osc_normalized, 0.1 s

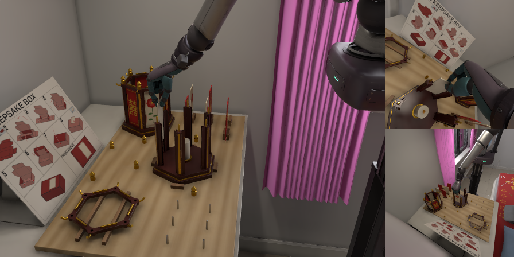R 615 -69 241, 4 -1 -100, 100 -7 4, 0, tips 15 42 124, 16 55 125, 6 45 65, -9 41 58, -21 39 53. Base. Camera 382 906 696, 12 -87 -48, -99 -13 0

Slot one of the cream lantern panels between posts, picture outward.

[-0.001, 0.001, -0.071, 0.000, 0.000, 0.000, 1.00, 0.000, 0.000, 0.000, 0.000, 0.000, 0.000, 0.000, 0.000, 0.000, 0.000, 0.000, 0.000, 0.000, 0.000, 0.000, 0.000, 0.000, 0.000]
